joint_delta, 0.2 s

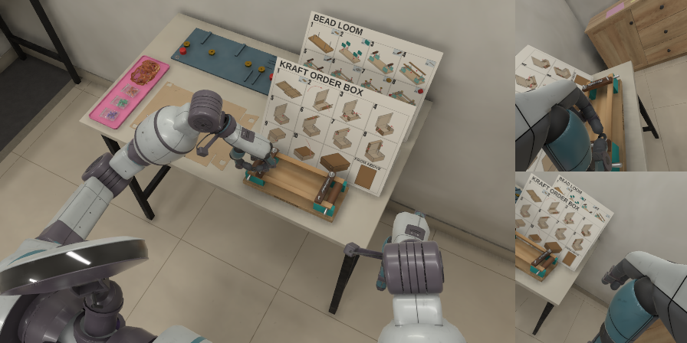R joints 77 102 -5 120 -80 82 -151, 545 -479 1126, 0 2 -100, 100 0 0, 119, tips 21 -14 152, 30 130 154, 6 130 155. L joints 99 21 -40 107 70 -95 0, 709 -49 924, 0 0 -100, -39 92 0, 2, tips 24 -41 134, 27 -72 136, 9 -55 83. Torso joints 250. Base. Camera 99 -442 2068, 45 28 -85, 47 -88 -5

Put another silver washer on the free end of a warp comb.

R501500499500500500500500t500500500i500500500 L494497495472490521468498t500497499i500503499m500500500 B500500500
